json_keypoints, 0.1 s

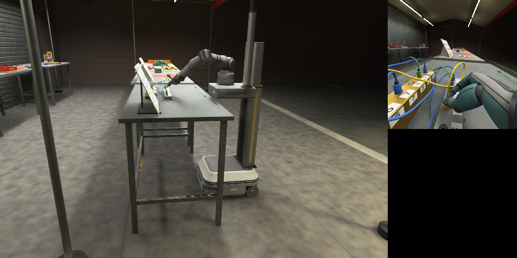R 519 -216 883, 66 -28 -70, -24 -96 16, 0, tips 17 34 104, 14 48 105, 6 38 53. Base. Camera 621 1943 1203, -15 -94 -31, -99 15 2
{"arm": {"points": [440.7, -182.1, 966.7, 521.8, -206.0, 880.9, 517.0, -225.2, 884.1], "thumb": [16.6, 34.0, 103.6], "index": [14.4, 48.2, 105.2], "middle": [5.7, 37.7, 52.9]}, "base": [0.0, 0.0, 0.000]}

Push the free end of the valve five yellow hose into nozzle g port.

{"arm": {"points": [441.0, -182.3, 967.6, 522.0, -205.9, 881.6, 517.3, -225.0, 884.7], "thumb": [14.7, 44.0, 99.6], "index": [15.9, 35.3, 99.8], "middle": [5.7, 37.8, 53.9]}}
